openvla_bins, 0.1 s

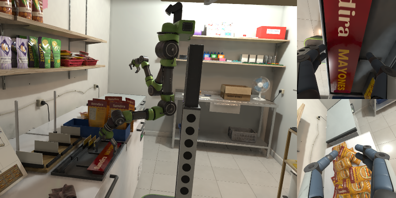R -152 -304 2444, -20 48 85, 86 50 -8, 42, tips 0 -30 146, 12 29 147, -12 29 147. L -270 327 1469, -6 98 17, -99 -8 11, 99, tips 0 59 146, 12 -58 147, -12 -58 146. Base. Camera 1477, 6 -98 -17

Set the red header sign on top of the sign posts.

128 128 128 128 128 128 86 128 128 128 128 128 128 128 128 128 126 130 129 128 128 128 202 128 128 128 128 128 128 128 128 128 128 128 128
